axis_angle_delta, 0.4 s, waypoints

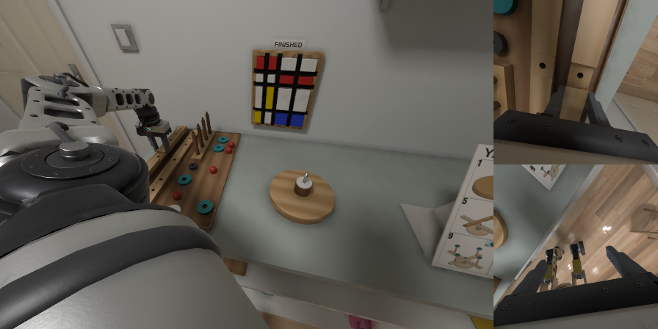R 363 -178 269, 0 0 -100, 0 -100 0, 110. L 211 736 47, 0 0 -100, -65 76 0, 40. Base. Head 49 41. Camera 95 64 475, 49 57 -66, 76 -65 0

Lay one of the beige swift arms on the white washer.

right position: 0.0 0.0 0.0
left position: 0.6 -1.0 12.8; rotation: 0.00 -0.01 -1.00 13.5; gripper: 0.0
base: 0.0 0.0 0.0
